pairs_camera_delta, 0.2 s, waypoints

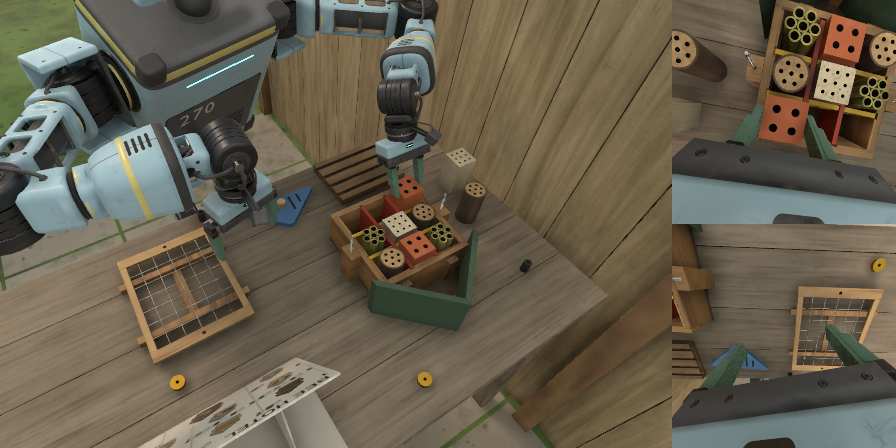R -166 20 819, -3 63 78, -69 55 -47, 110. L 162 -85 1004, 17 85 50, -86 38 -33, 55. Base. Camera 1651, 2 -63 -77

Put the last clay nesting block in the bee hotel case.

R: position x=-1 y=+0 z=+0 rotation rx=-0.1 ry=+0.1 rz=+0.0 | L: position x=-1 y=+14 z=+16 rotation rx=-0.5 ry=-0.1 rz=-0.5 grip=-9 | base forward=+0 left=+0 turn_left=+0.0
